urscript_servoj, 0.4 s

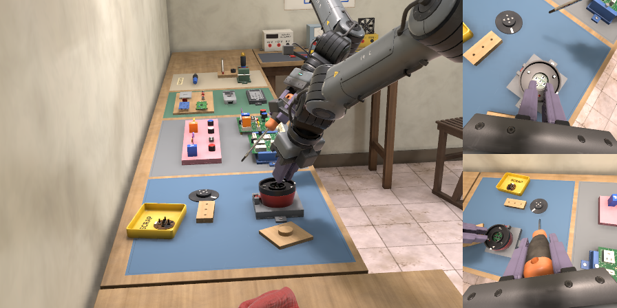R joints 36 46 -120 114 52 -47 -132, 315 -137 172, 67 23 -71, 32 -95 -1, 33. L joints 24 38 -81 95 -17 -26 -141, 335 46 92, 24 -50 -83, -90 -44 1, 14. Torso joints 670. Base. Camera 506 1176 544, -5 -94 -33, -100 7 -4
servoj([0.6211, 0.8091, -2.0889, 1.9974, 0.9143, -0.8264, -2.2980]) # right
rq_move(166) # right
servoj([0.4236, 0.6663, -1.4107, 1.6530, -0.2999, -0.4487, -2.4592]) # left
rq_move(217) # left
set_torso([0.670])
set_base([0.000, 0.000, 0.0000])

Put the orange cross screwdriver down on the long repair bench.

servoj([0.6209, 0.8092, -2.0892, 1.9976, 0.9162, -0.8256, -2.2994]) # right
rq_move(202) # right
set_base([0.000, 0.000, 0.0001])
